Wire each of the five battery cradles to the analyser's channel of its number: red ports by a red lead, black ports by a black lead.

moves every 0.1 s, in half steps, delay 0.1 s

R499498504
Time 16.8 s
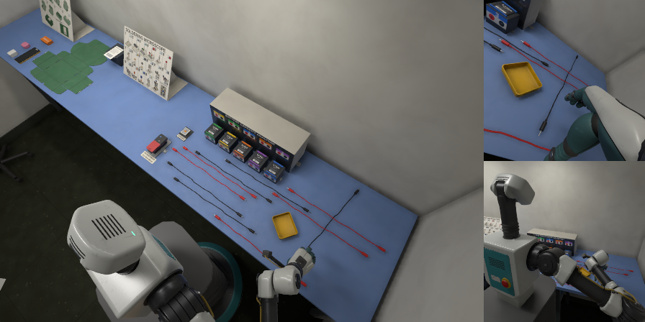C561 R546769287500600500570500571096t515488623i521606624m504606625r487607622l472604602e508729191

Rm500498500
Ri498500500m500481499r500489501l500498501
Ri496500500m500456485r500458494l502476507
Ri495500500m502444462r502436467l506446496
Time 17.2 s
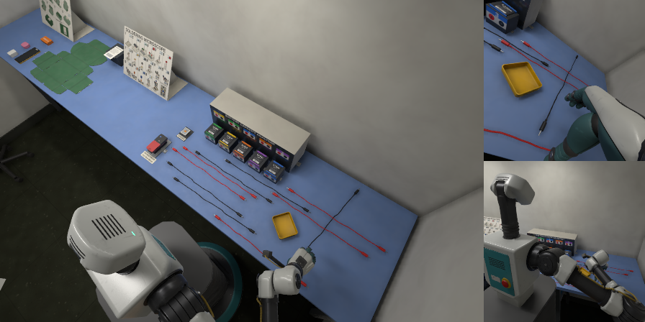C561 R546769286500600500570500571096t515488623i520606624m504595625r487600622l472602603e508727191

Rm502458456r503449447l507439468
Ri498500500m502482468r502476456l504462454
Rl502488463
Rm500499494l500500483
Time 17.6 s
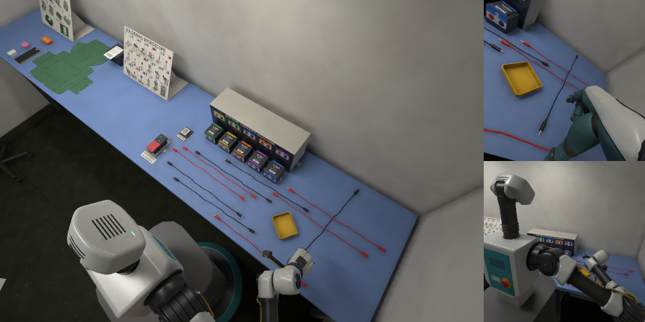C561 R546769286500600500570500571071t515488623i516604624m506544580r490540572l478538570e508727191

Rm500500496r500501495l501500494
R497492506r500500498e495510503
R499478506m500500498r500500498e489512506
R499460504r500500498e489494506
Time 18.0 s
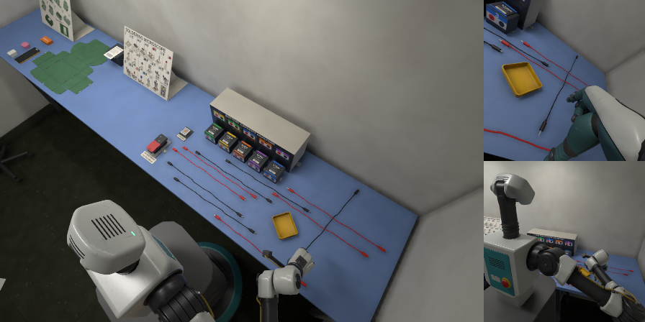C561 R546767287500600500570500571072t515488623i516605624m506544575r490540568l479539560e508729191

R499448504r500500498e493470503
R497446504e498452500
R497452504e493468503
R499456504e488484508
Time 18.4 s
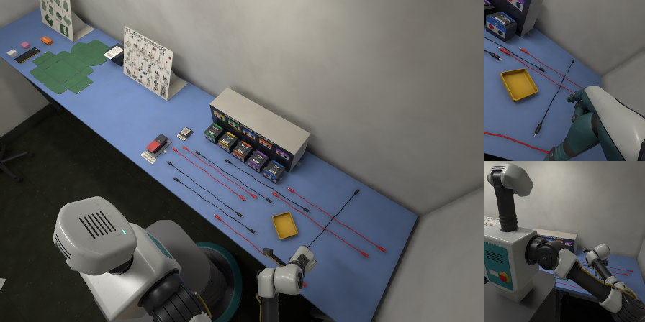C561 R546757287500600500570500571072t515488623i516605624m506544574r490540566l479539559e507722192

R499468504e479506515
R499482504e479512515
hold
hold
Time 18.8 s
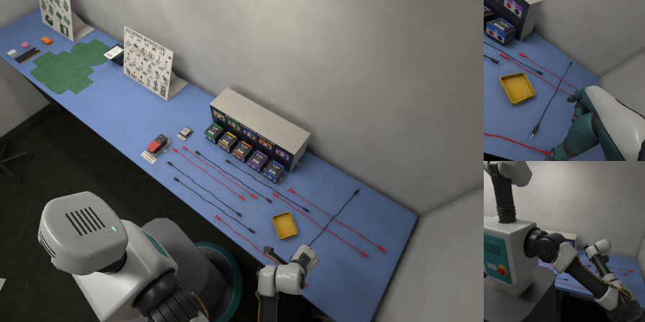C561 R546752287500600500570500571072t515488623i516605624m506544574r490540566l479539559e504724195

hold
hold
hold
hold
